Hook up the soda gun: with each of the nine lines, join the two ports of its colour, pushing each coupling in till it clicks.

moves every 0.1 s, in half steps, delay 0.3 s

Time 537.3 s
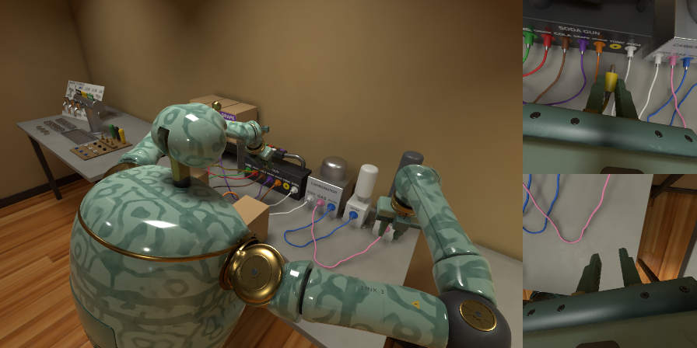C531 R590627380508596525595500468028e572591297 L511634483538583540573500431016e420585475

L530576515498494501500
L528562523
L525554530
L520544530
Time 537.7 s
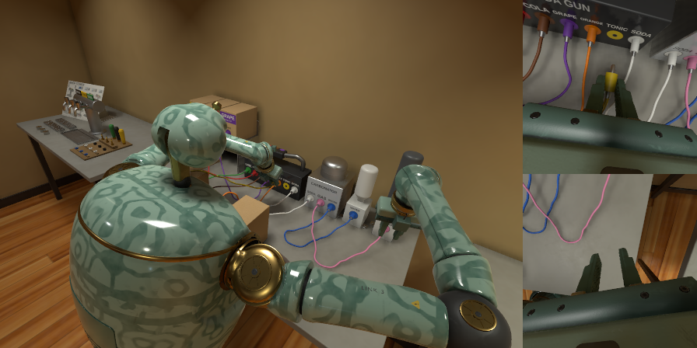C531 R590627380508596525595500468028e572591297 L519654484532585541578500438016e431595474

L516530523
L511516514
L504506507
hold
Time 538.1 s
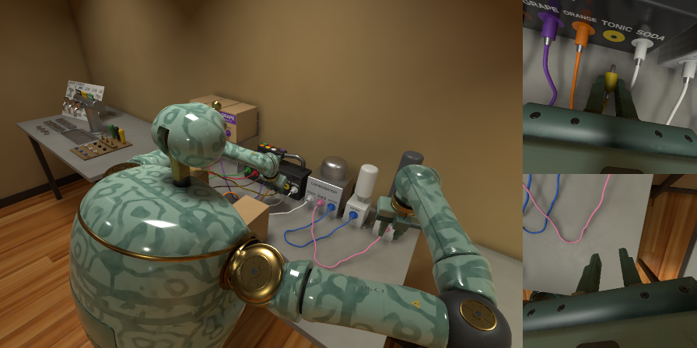C531 R590627380508596525595500468028e572591297 L525667489532586541579500439016e437604472

hold
hold
hold
L506498518502498499500
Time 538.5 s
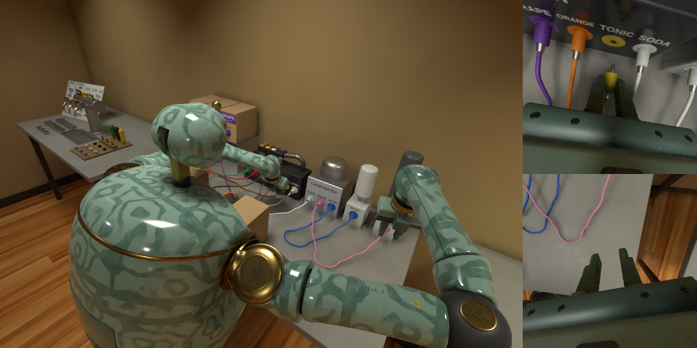C531 R590627380508596525595500468028e572591297 L526669491532585541579500439016e439606471

L511498535
L513498530
L511496519
L510496513
L509498511
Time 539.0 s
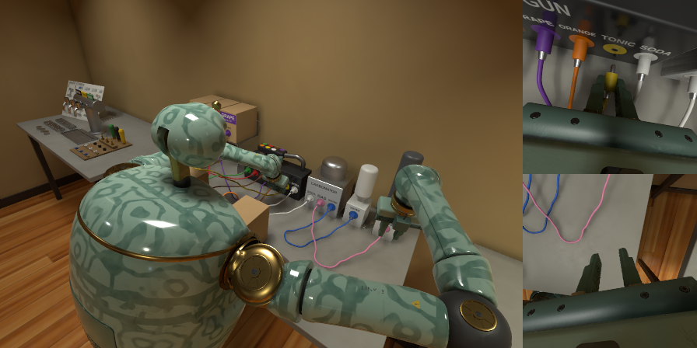C531 R590627380508596525595500468028e572591297 L528669495532585542579500439016e440607471

L508500514
L507500512
L504498507
L504498507
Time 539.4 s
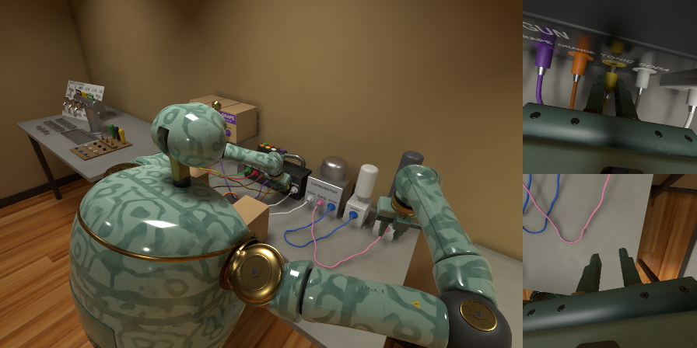C531 R590627380508596525595500468028e572591297 L530669499532585542579500439016e442608469

hold
hold
hold
L506498510
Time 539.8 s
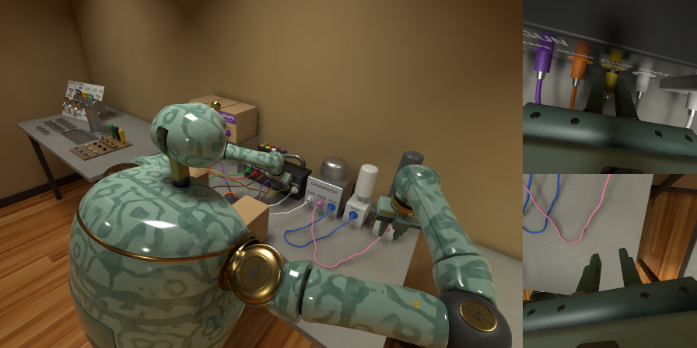C531 R590627380508596525595500468028e572591297 L531669500532586541579500439016e443608469

L511498514
L514498520
L517498525
hold
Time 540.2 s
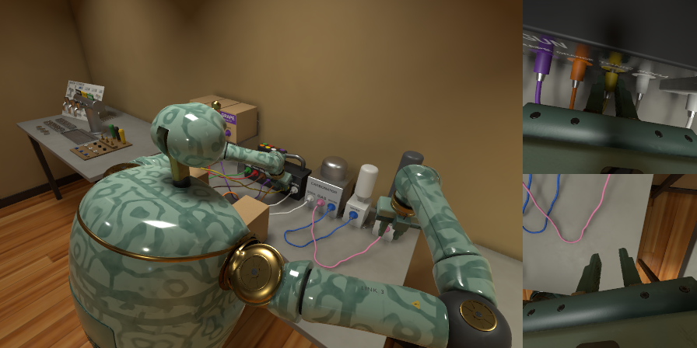C531 R590627380508596525595500468028e572591297 L531669500531586541579500439016e444608468

L511498519
hold
hold
hold
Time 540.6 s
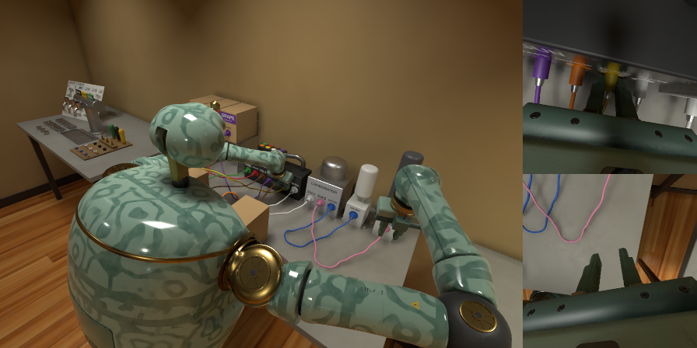C531 R589627380508596525595500468028e572591297 L532669501531586540579500439016e446609467

L504498507
L497498499
L496498498
L498498497
hold
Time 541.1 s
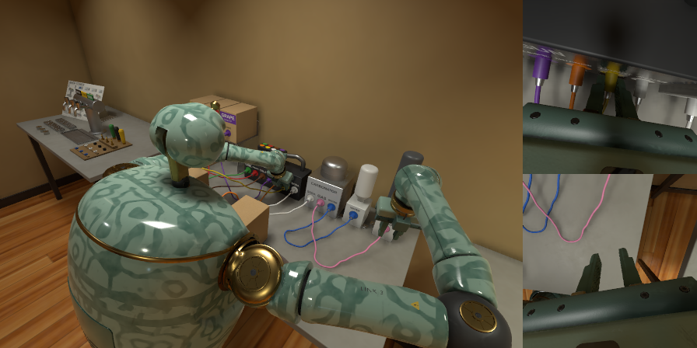C531 R590627380508596525595500468028e572591297 L532669501531586541579500439016e445609467

hold
L498498497500500500512
hold
L499498498
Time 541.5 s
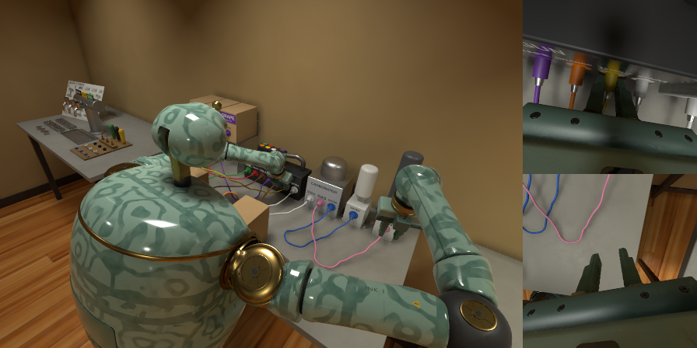C531 R590627380508596525595500468028e572591297 L532669501532585541579500439016e444609468

hold
hold
hold
L497496499
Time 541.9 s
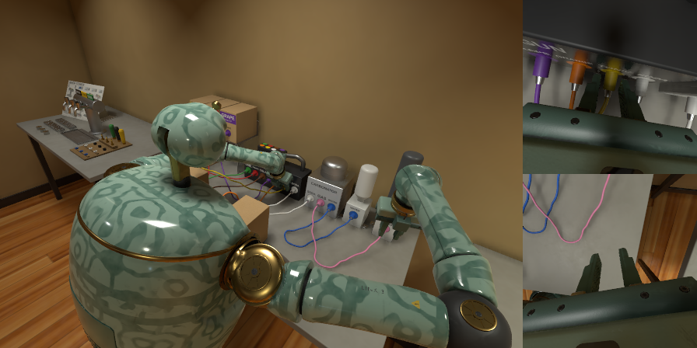C531 R590627380508596525595500468028e572591297 L532669501532585542579500439028e444609468

L495490496
L491482489e491480508
L483468480
L477456469498500501500
L466446455494500506500
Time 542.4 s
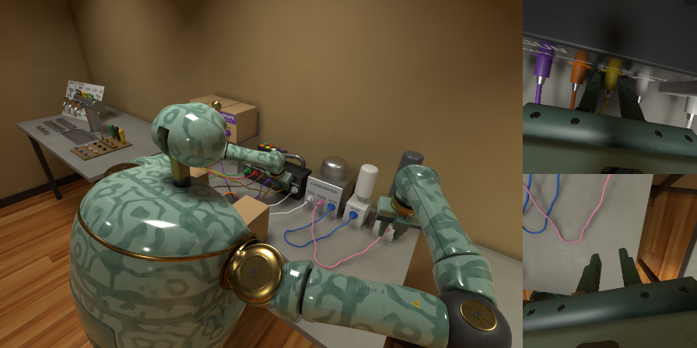C531 R590627380508596525595500468028e572591297 L532668501532585541579500439028e444608468

L457442444489500509503
L454438439489500509500
L453436437492500507503
L454434439
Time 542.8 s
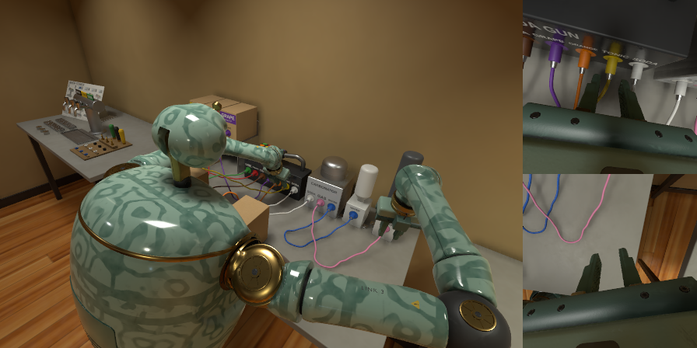C531 R590627380508596525595500468028e572592297 L526660494531586540579500439028e439601471

L458430441498500501505e468438498
L459428443500500500500
L460430445502498499504
L461434446
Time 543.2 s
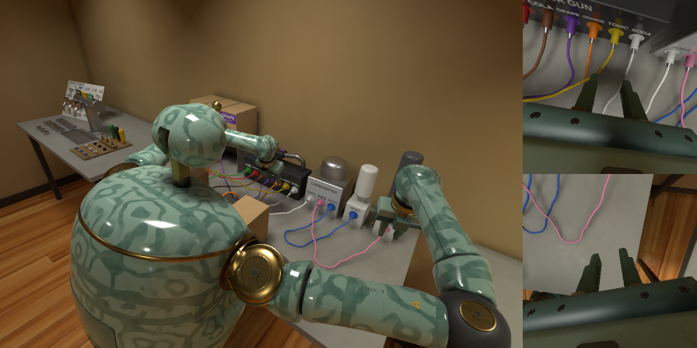C531 R590627380508596525595500468028e572592297 L516646481527589536579500439034e431590473

L464438451502500499500
L473452462
L483470475
L493486488
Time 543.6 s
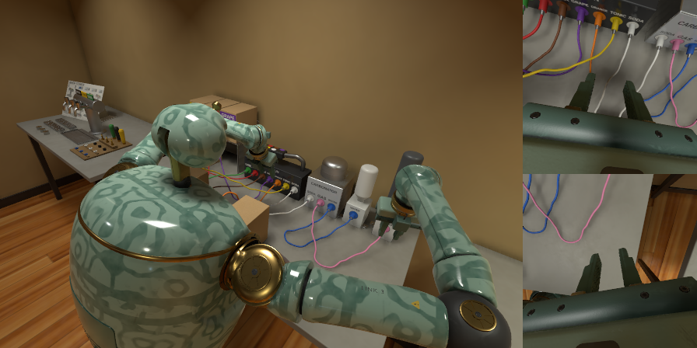C531 R590627380508596525595500468028e572591297 L508631469528589537580500439043e424577472

L498494497
hold
hold
hold
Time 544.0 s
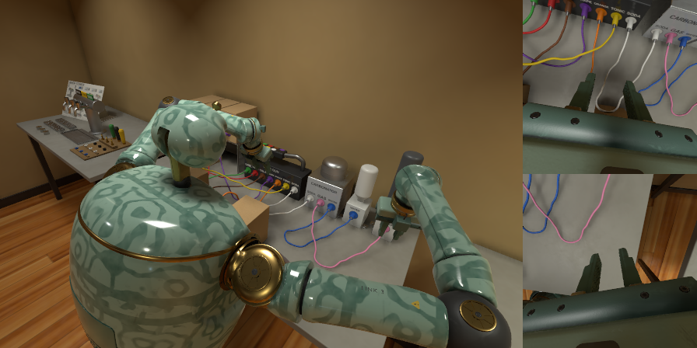C531 R590627380508596525595500468028e572591297 L504624463529588538579500439043e421571470

hold
hold
hold
hold
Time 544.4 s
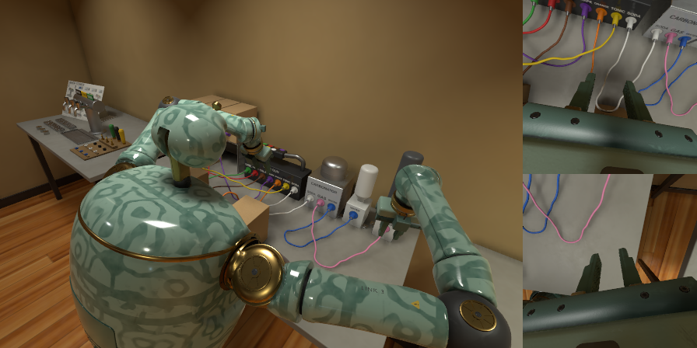C531 R590627380508596525595500468028e572591297 L504624463528588538579500439043e421571470

hold
hold
hold
hold
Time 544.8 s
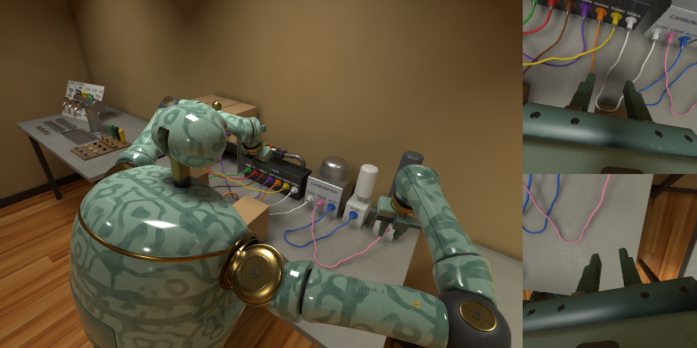C531 R590627380508596525595500468028e572591297 L504624463528588537579500439043e421571470

done
